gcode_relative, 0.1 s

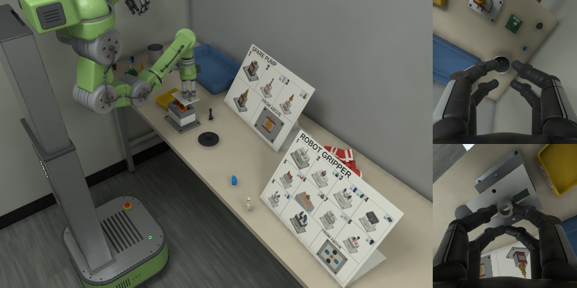R 464 -72 154, 0 -1 -100, 52 85 -1, 18, tips 19 -17 146, 18 18 146, -18 6 141, -18 -5 142. L 527 455 321, 0 0 -100, -50 87 0, 19, tips 18 18 147, 18 -18 147, -18 -18 147, -18 18 147. Base. Camera -256 -1252 1124, 43 60 -68, 81 -59 -1

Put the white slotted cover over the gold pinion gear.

T1 G91 G1 X-4.0 Y2.6 Z-0.8 A-0.1 B-0.3 C-0.5 S3.4
T2 G91 G1 X0.0 Y0.0 Z0.0 A0.0 B0.0 C0.0 S19.0
